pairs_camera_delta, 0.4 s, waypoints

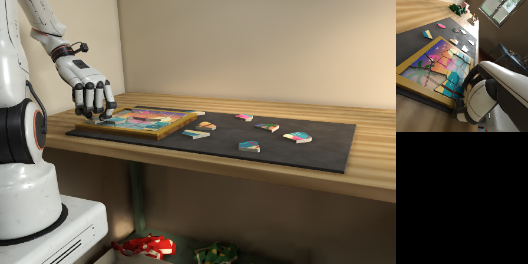R -302 -34 1091, 3 96 28, 84 13 -52, 21, tips 24 37 155, 25 94 157, 9 64 89, -14 61 80, -31 59 72. Camera 309, -3 -96 -29

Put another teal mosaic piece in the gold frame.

position x=+0 y=+5 z=+1 grip=-3 thumb thumb_x=+0 thumb_y=+0 thumb_z=+0 index index_x=+0 index_y=+0 index_z=-1 middle middle_x=+0 middle_y=+0 middle_z=+0 ring ring_x=+0 ring_y=+0 ring_z=+0 little little_x=+1 little_y=+0 little_z=+0
